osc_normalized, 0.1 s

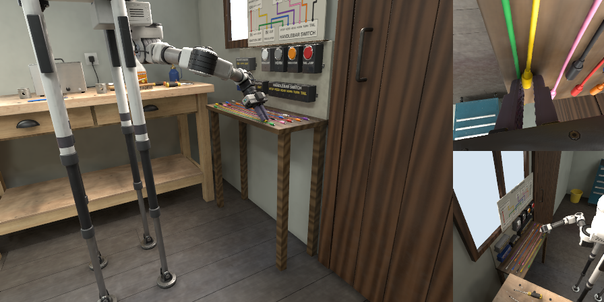R 649 -292 779, 10 -63 -77, 99 16 1, 13. Base. Camera -112 -1271 1061, 46 82 -33, 86 -50 -5

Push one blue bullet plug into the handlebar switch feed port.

[0.000, 0.000, 0.000, 0.000, 0.000, 0.000, 1.00, 0.000, 0.000, 0.000]
